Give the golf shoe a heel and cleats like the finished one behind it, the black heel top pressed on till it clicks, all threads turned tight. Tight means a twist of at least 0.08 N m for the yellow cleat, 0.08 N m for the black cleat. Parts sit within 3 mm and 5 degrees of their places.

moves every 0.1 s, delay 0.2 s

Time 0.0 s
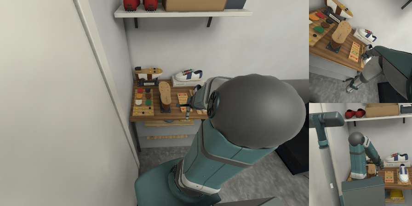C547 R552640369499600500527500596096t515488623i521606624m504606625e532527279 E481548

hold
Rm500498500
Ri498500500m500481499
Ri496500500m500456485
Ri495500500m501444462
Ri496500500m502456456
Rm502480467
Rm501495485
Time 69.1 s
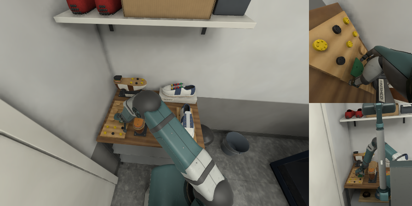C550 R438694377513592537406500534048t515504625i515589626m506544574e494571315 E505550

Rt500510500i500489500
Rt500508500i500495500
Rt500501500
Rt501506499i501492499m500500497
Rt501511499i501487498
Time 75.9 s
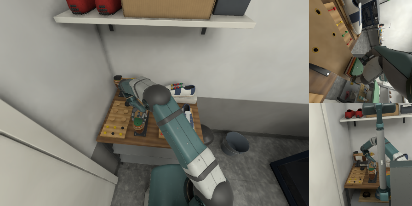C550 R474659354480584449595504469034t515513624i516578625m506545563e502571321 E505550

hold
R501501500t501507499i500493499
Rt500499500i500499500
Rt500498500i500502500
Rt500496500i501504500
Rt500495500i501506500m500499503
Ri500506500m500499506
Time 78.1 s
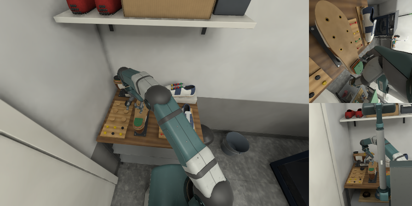C550 R466651371467576444593538497047t515504624i515590625m506544574e503575325 E505550

R490510522508473521500
R490510521509472520500
R490510520510471518500
R490510519510470516500
R490509518511470514500
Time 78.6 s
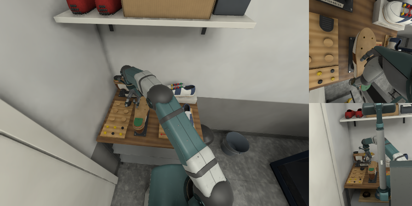C550 R460656382471572437562564545047t515504624i515590625m506544574e505575326 E505550

R490510517512470512500
R490510516513470511500
R490510515514469509500
R490509515515469508500
R490509515516469506500
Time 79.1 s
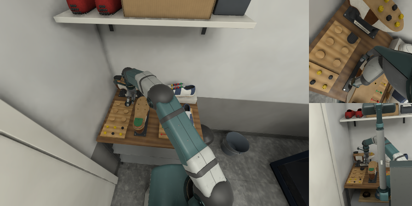C550 R456661392490581442512559580047t515504624i515590625m506544574e505574326 E505550

R490509514517470505500
R490510514517470503500
R491511513518471502500
R491512513519471500500
R490511513520472499500
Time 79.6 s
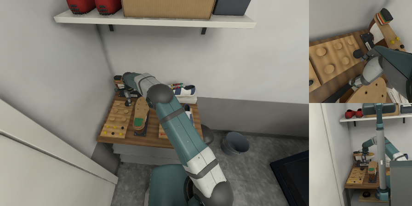C550 R451667401509595469460532586047t515504624i515590625m506544574e505573324 E505550

R490513513520473498500
R491515513521473496500
R491516513522474495500
R491517514523475494500
R490519515524476493500
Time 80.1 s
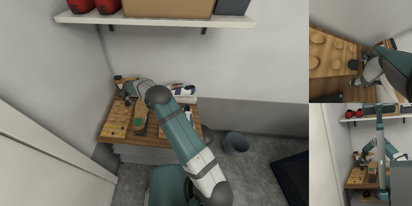C550 R447674410519597514421507561047t515504624i515590625m506544574e503575324 E505550

R490523516523478493500
R492523514518485494500
R494520510511491496500
R497512505506496498500
R499504501502499500500
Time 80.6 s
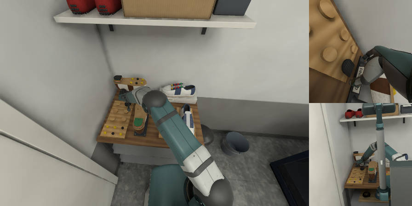C550 R442685419519583552406500533047t515504624i515590625m506544574e500585327 E505550

hold
hold
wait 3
R500508500501499500500
R500516500502499499500
R500519500
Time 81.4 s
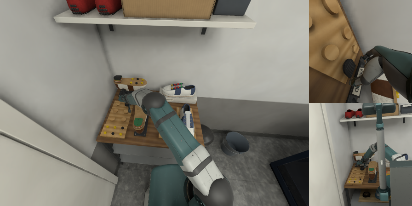C550 R442686419518582554405500532047t515504624i515590625m506544574e499586327 E505550

R500515500
R500509500
R501503500500500500500
R500500500
Rt500507500i500495500
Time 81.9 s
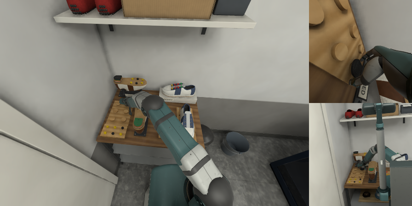C550 R442694419518581555405500531047t515504624i515590625m506544574e498591329 E505550

Rt500513500i500489500
Rt500513500i500489500
Rt500510500i500489500
Rt500502500i500497500m500500499
Rt500506499i501493499m500500497
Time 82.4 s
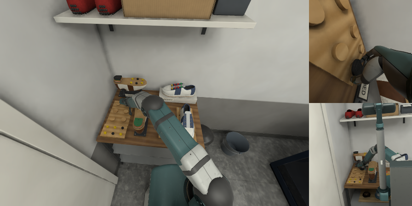C550 R442694419518581555405500531032t515515624i515581626m506544574e498591329 E505550

Rt500512498i501489498
Rm500500497
Rt501514498i501487498m500500497
Rm500500497
Rm500500497
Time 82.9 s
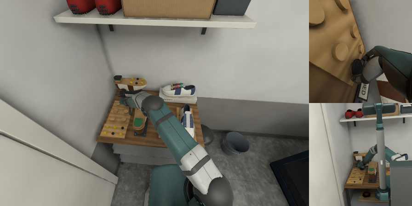C550 R442694419518581555405500531030t515516624i515579625m506544570e498591329 E505550

Rm500500497
hold
R501497500m500500497
R501485499
R502471497m500500497
R505459490
R509453482500499500500
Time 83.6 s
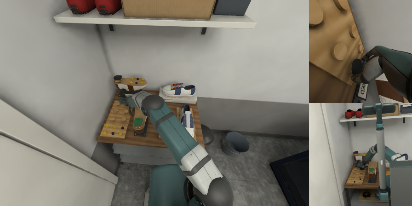C550 R442689419518581555405500531030t515516624i515579625m506544565e499586327 E505550

R513454474501498499500m500501499
R516460467
R519465462500498499500
R521469459500498499500
R522474456500498499500
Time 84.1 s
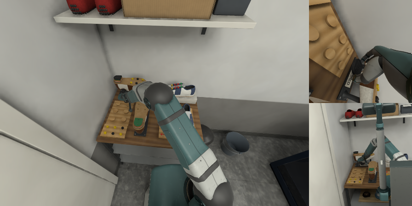C550 R448667406517580557404500529030t515516624i515579625m506545563e506560316 E505550

R523478455500498499500
R524481454500498499500
R524483452500497499500
R525486451500497499500
R525490452500497500500
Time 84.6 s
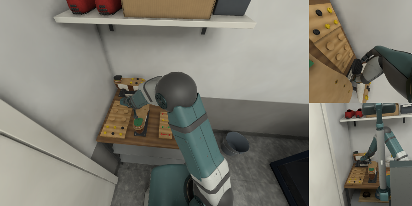C550 R459654382515579559403501524030t515516624i515579625m506545563e516542299 E505550

R524495451500497500500
R523499453500497499500
R519506463500498499500
R513511475499499500500
R506509488
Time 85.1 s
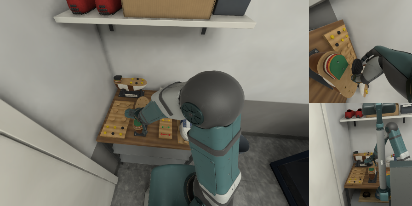C550 R471650357513579561402501519030t515516624i515579625m506545563e525533285 E505550

hold
hold
hold
R500500500
hold
hold
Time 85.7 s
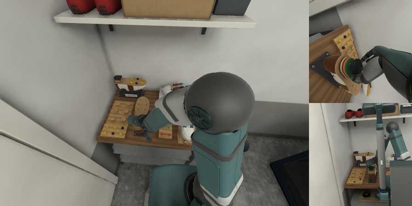C550 R474653352512579560402501518030t515516624i515579625m506545563e524533284 E505550

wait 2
R500506500
R501511500500499499500
R500509500
R500505500
hold
R500501500
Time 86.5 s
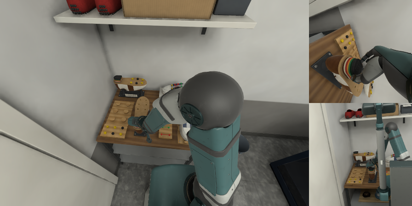C550 R474657352513579560402502518031t515516624i515579625m506545563e522534287 E505550

R500502500
R500502500
hold
hold
hold
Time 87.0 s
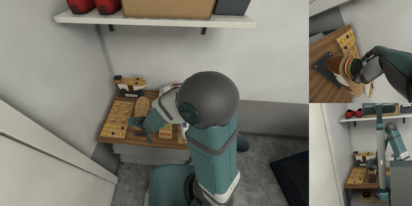C550 R474658352512579560402502518031t515516624i515579625m506545563e522534288 E505550

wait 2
Rt500507500i500493500
Rt501500500i500499500
Rt500498500i500502500
Rt500496500i500504500
Rt500494500i501506500m500499503
Rm500500506
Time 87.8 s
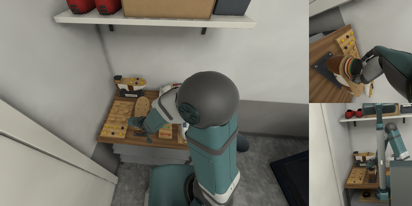C550 R474658352512579560402502518035t516513624i515581625m506545563e522534288 E505550

Rt500497500i501502500m500500506
Rm500500506
Ri500499500m500500505
Rm500499505
hold
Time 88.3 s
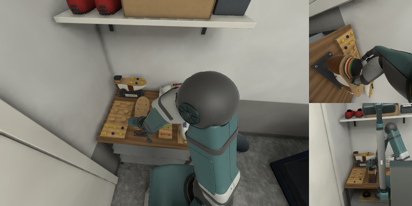C550 R474658352512579560402502518041t515509624i516585625m506544571e522534288 E505550

hold
R501491500
R500484500t500506500i500494500
R500487498501500501500t500512500i500488500
R500495496501500502500i500488500
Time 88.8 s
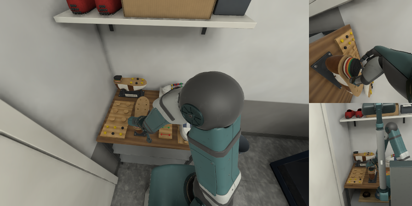C550 R474654352513579560402502518039t515509624i516584625m506543574e524533285 E505550

Rt500510500i500488500
Rt500509500i500489500
R500500500t500509500i500495500
Rt500503500i500495500
Rt500503500
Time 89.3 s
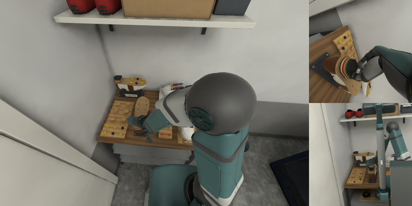C550 R474653351511579561402500518015t515525624i516567625m506543574e525532284 E505550

Rt500503499i500495499
Rt500503500i500499500
R500503500t501513497i502487496m500500499
R500505500t500499500i500501500m500501500
R500505500t499499501
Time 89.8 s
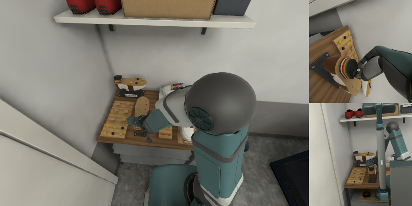C550 R473653351511579561402500518007t516531624i516562625m506543574e524533284 E505550

R500503500i498507502m500500501
R500503500t500497501i499504501
R500505500i499504501
R500506500
R500507500i499505501
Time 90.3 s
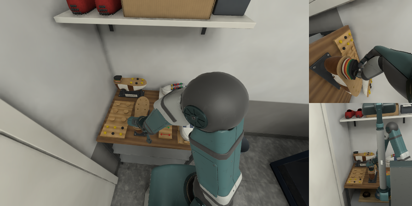C550 R473655351511578561402500518007t514530624i515562625m506544575e523533286 E505550

R500508500t502497500
R500510500i499506502
R500511500t503497501
R500512500i499507502
hold
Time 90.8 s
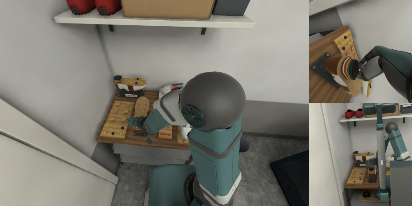C550 R473655351510578562402499518008t513530624i515561625m506543575e522534287 E505550

Rt504497501i499509502
Ri499509502
Rt505497501i499510502
hold
Ri499511502
R500510501t506490501i499517502
R500500500t506484501i499524501
R500488500t507482501i500526501
R500479501t505485500i500515499
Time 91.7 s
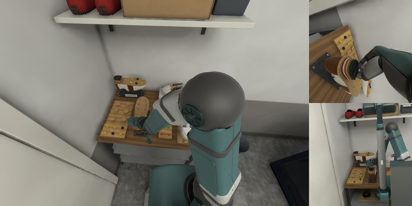C550 R473655351510578562402499518010t514529624i515564625m506543575e523533286 E505550

R501475500t498499499i500496499
R500484500t496504500i500489500
Rt496506500
hold
hold
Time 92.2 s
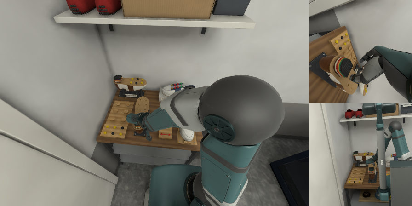C550 R473646351511579561402500518029t517516625i515578626m506543575e529530279 E505550

hold
Rt500497500i500504500
Rt499488501i499514501
Rt500477500i500524499
Rt500473499i501526498
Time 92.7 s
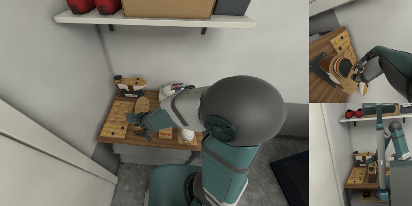C550 R473647351511579561402500518031t515516625i515580626m506543574e529530279 E505550

Rt500479497i501518497
hold
hold
hold
hold
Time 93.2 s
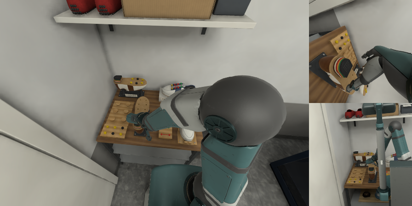C550 R473647351511579561402500518072t515488623i515606624m506543574e529530279 E505550

hold
R488496499498500501500t500506502i500497501
R474494498495499503500t501516501i500488502
R463501497491502505500t500517499
R459511497487506506500t500513497i500487498
R461518498485508507500t500509491i500489492
R467521497486510507500t501511484i500488486
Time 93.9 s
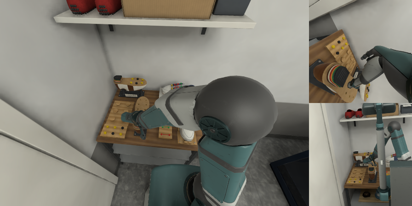C550 R462647350508585552402497520051t515503624i515595626m506543574e523532282 E505550

R473522497486511506500i501489484
R477524498486511506500t501511490i501490489
R480527499487512505500t500510496i501490495
R483529499487513505500t500503500i500499500m500500499
R486532499488513505500t501512497i502489496m500500497
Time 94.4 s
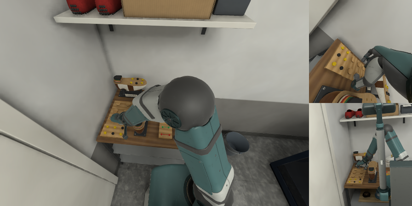C550 R446659349506596527409494540027t517518607i516576608m506543574e510540291 E505550

R488534500488513505500t500501500i500497500m499500500
R491539501489513504500m500500501
R493542500490512504500t500498501
R496538500494508502500t500505498i501493497m500500499
R498529500498503501500t500500499i500499500m500501500
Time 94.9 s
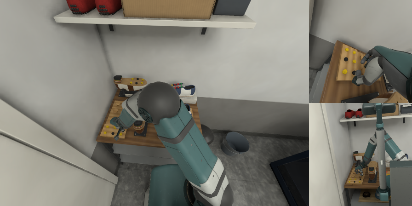C550 R440678348502600504422499562017t517524606i517569608m506543574e498553301 E505550

R500517500t500499500i500501500m500500501
Rm500500501
hold
hold
hold
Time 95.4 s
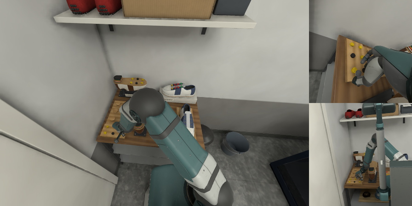C550 R439689348500600500425500566017t517524606i517569607m506543575e495559304 E505550

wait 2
R500509500
R500518500
R500521500
R500517500
R501510500
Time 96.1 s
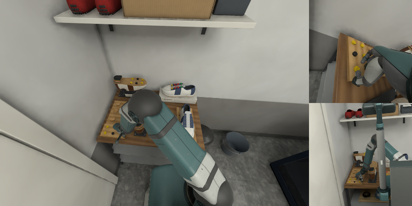C550 R439695348500600500425500566017t517524606i517569607m506543574e492563306 E505550

hold
hold
Rt501505500i500496501
hold
Ri501496500
Ri500495500
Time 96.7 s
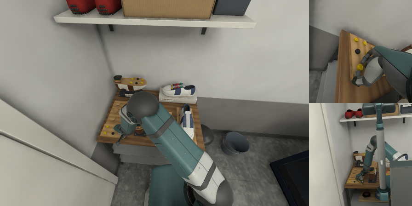C550 R439697348500600500425500566015t517526606i517568608m506543574e491565307 E505550

Rt500501500i501495500
Rt500502500i500495500
Rt500503500i501495500
Rt500500499i500499499
Rt500504498i501495498m500500498
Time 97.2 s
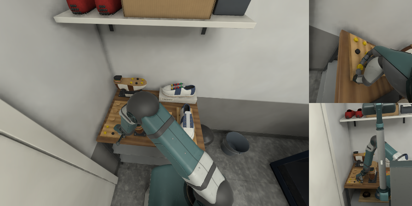C550 R439697348500600500425500566008t518530606i518562608m506543574e491565307 E505550

Rt501509496i502492495m500500497
Rt501510496i502490495m500500497
Rt501511495i502489494m500500497
Rt501511495m500500497
Rm500500497
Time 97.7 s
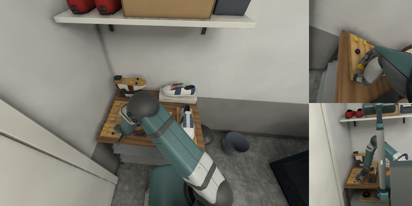C550 R439697348500600500425500566006t518531606i519561608m506543571e491565307 E505550

Ri502488494m500500497
R500498500t501509496i501490496m500500497
R500487501t500504498i500494498m500500497
R501474502m500500497
R505462507500502500500i501494497m500500497
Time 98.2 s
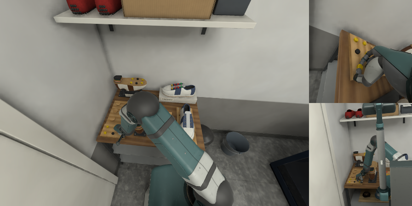C550 R439696348500600500425500566006t518531607i518561608m506543567e492563306 E505550

R509457513500504500500m500501498
R513457521500505500500
R517461528500506500500
R520466533500507500500t500505497i501493496m500501499
R522470536500508500500t501505497
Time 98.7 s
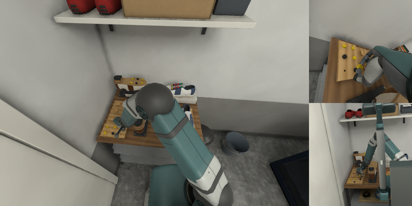C550 R443676355500600501429499570007t518531607i518561608m506544564e503550302 E505550

R524475539500509500500
R525479541500509499500
R526482543500509499500
R527485543500509500500t500506497i502492496
R528488543500509500500
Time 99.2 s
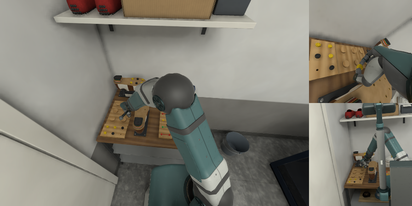C550 R455662375500600500440500580007t518531607i518561608m506545563e513546305 E505550

R528492544500508500500t500507497
R528497544500508500500t500507496i501491495
R526502541500507500500t500508496i501490495
R521507532501505500500
R515511521501503500500t500510495i502489494
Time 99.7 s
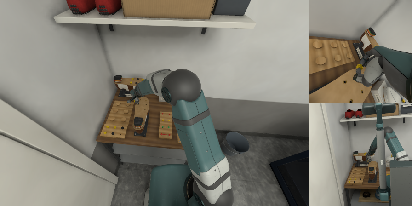C550 R469657397500600499454501589007t518531607i518561608m506545563e518551313 E505550

R508508510501502500500i502488493
R503503503t500508496i502490495
Rt500505497i501493496
Rt500504498i501494497
hold
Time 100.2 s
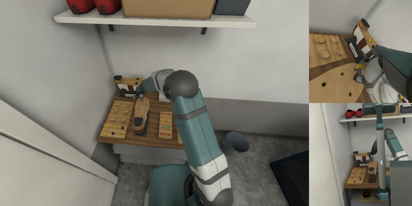C550 R474661405500600500458500591007t518531607i518561608m506545563e519554317 E505550

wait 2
R500505500
R499510500i501493496
R499511501t500505497
R500509501
R500506500
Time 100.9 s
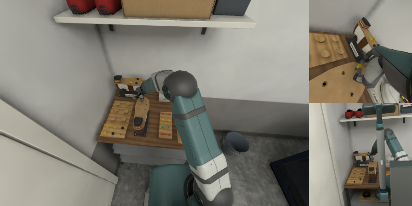C550 R474664405500600500458500591007t518531607i518561608m506545563e518556318 E505550

R500504500
R500502500i502492496
R500502500
R500502500
hold
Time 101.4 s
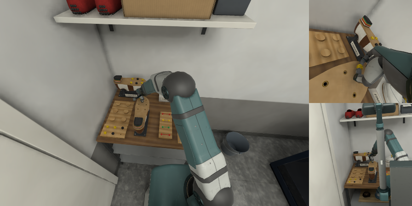C550 R474666405500600500458500591007t518531607i518561608m506545563e518557319 E505550

R500501500t500506497i501491496
Rt500507496i501491495
Rt500508496i501490495
Rt501509495i502489494
Rt501511495i503488494
hold
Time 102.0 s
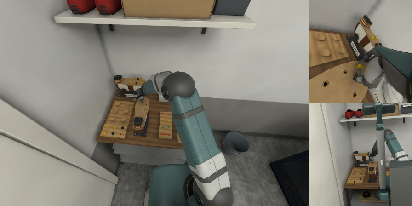C550 R474667405500600500458500591007t518531607i518561608m506545563e518557319 E505550

Rt501509496i501492496m500500501
Rt500501499i498501499m500500502
Rt500498500i498505500
Rt497498500i502504500m500500503
Rt493498500i507502500
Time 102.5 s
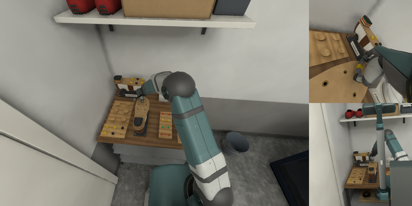C550 R474667405500600500458500591007t518531607i519562608m506545564e518557319 E505550

Rt489501500i510498500m500500502
Rt489502500i509496500m500500502
Rt494504500i504495500
Rt502508499i499492498
Rt507511497i494489496m500500501
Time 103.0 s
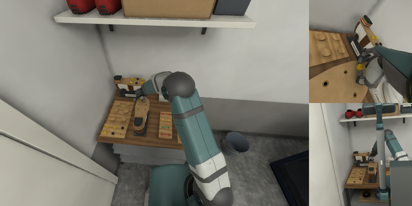C550 R474667405500600500458500591008t507531607i529562608m506545567e517557319 E505550

Rt509509497i494490496
hold
Rt508508497i495492496m500500501
Rt508508496i495492495
Rt508509495i495492495
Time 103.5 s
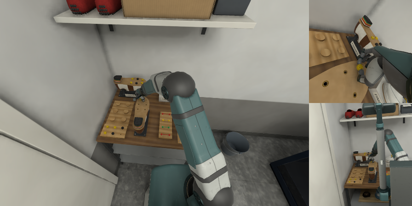C550 R474667405500600500458500591003t509534607i527558608m506545568e517557319 E505550

Rt509509495
Rt508510494i496491494
R500501500t508510494
hold
Rt503499499i499500499
